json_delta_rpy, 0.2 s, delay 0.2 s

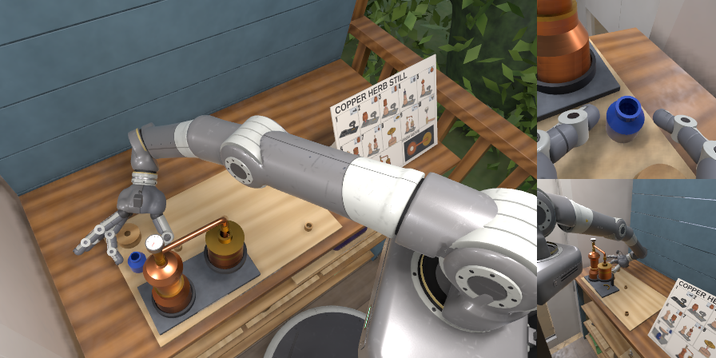R 661 48 48, -28 80 -53, 92 39 10, 60, tips 0 -43 175, 30 124 157, 0 41 178, -30 125 157. Base. Camera 280 311 940, 16 -56 -81, -92 -38 7

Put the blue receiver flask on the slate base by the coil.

{"arm": {"grip": 0.34, "thumb": {"thumb_x": 0.0, "thumb_y": 5.4, "thumb_z": -0.1}, "middle": {"middle_x": 0.0, "middle_y": -4.2, "middle_z": 0.0}}}
